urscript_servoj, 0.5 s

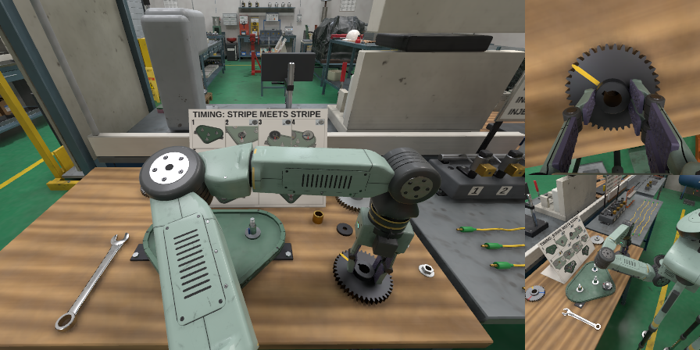R joints -44 107 77 125 68 91 -80, 571 -138 38, -1 0 -100, -5 -100 0, 43. Torso joints 586. Base. Camera 243 19 483, 80 18 -57, 22 -98 0
servoj([-0.7738, 1.8616, 1.3382, 2.1821, 1.1918, 1.5905, -1.4005])
rq_move(164)
set_torso([0.586])
set_base([0.000, 0.000, 0.0000])

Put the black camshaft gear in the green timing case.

servoj([-0.9264, 1.8533, 1.1169, 2.1271, 1.0777, 1.7845, -0.9133])
rq_move(185)
set_base([0.000, 0.000, -0.0001])
